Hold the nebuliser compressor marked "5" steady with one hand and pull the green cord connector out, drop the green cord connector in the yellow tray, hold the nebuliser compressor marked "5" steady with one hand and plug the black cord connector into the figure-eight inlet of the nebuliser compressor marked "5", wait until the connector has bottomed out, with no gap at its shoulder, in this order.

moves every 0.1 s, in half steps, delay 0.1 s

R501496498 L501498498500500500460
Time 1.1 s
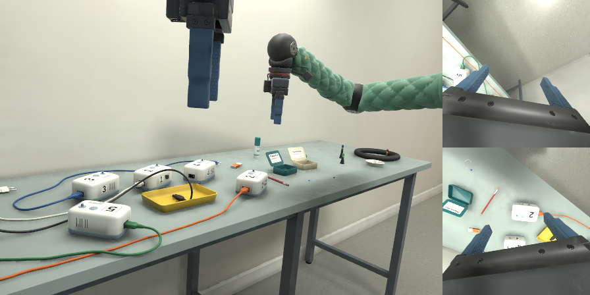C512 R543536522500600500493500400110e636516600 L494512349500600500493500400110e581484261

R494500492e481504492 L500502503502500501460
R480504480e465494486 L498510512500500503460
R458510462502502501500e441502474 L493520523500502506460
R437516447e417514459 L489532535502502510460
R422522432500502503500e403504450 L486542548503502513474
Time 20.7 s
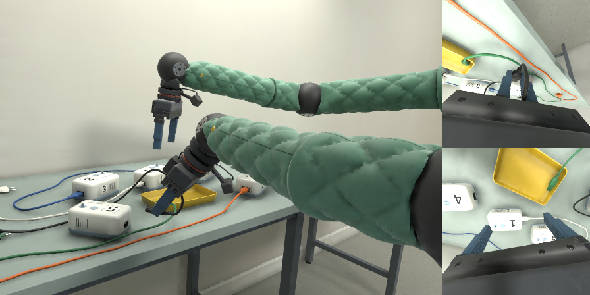C512 R459556496492600502481500402110e575517550 L466581428445583512478499403019e554526309

R458498410 L483516489
R459496406 L495504496500498500500
R461496410
R464498415 L503496500
R472498434 L501496498
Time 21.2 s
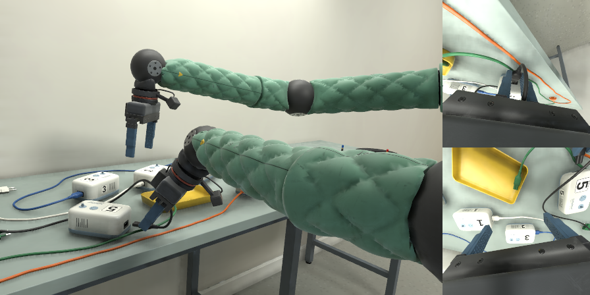C512 R447557471492600502481500402110e563515528 L463585426445583510481499402019e554527310

R481496455
R489496475
R496496489
R501496496 L502496501
hold
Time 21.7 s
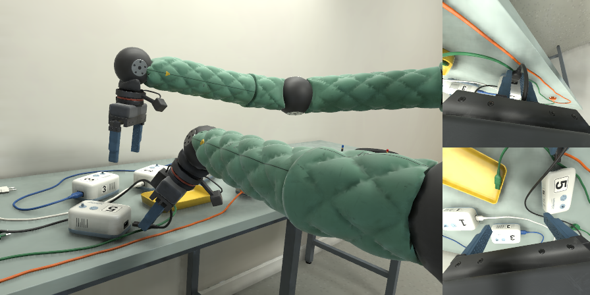C512 R442557463491600502481500402110e560514521 L463585426445583510481499402019e554527310

hold
R503498500
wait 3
R505496504 L503496503
R503496505
L503498503
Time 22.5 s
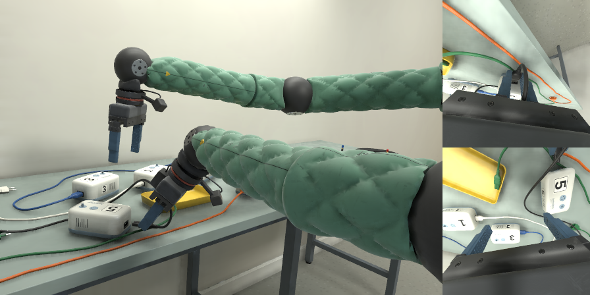C512 R443557463491600502481500402110e560514522 L463585426445583510481499402019e554527310

R503498500
hold
hold
R497500485500500500484
R491506467
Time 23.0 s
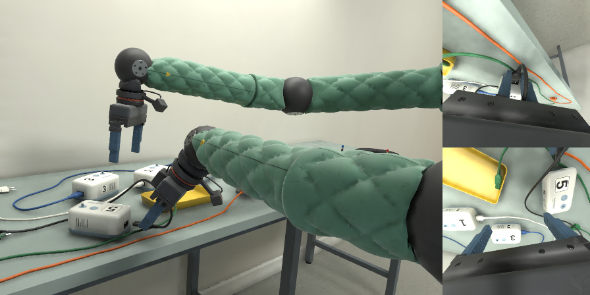C512 R442557463491600502481500402110e559514520 L463585426445583510481499402019e554527310

R485516443e476510417
R478522429e474514397 L501496498
R477524418
R476524420
R476528420
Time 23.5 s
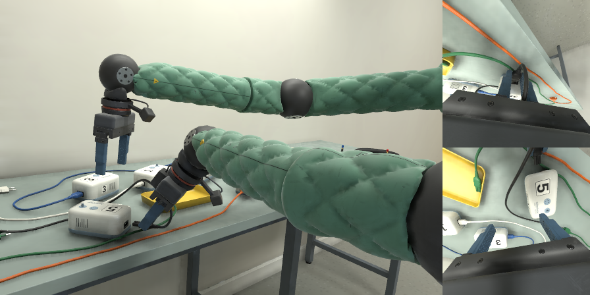C512 R437563446492600502481500402094e554515500 L463585426445583510481499402019e554527310

R481534429
R489546451 L503496503
R495554481
R498556496
R502550501
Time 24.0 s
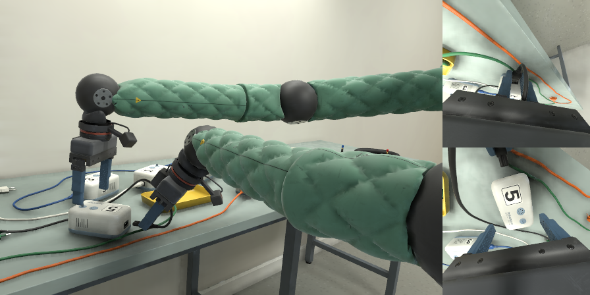C512 R432576432492600502481500402094e553518485 L463585426445583510481499402019e554527310

R504538501
R506524500
R504510501
R506504502
hold
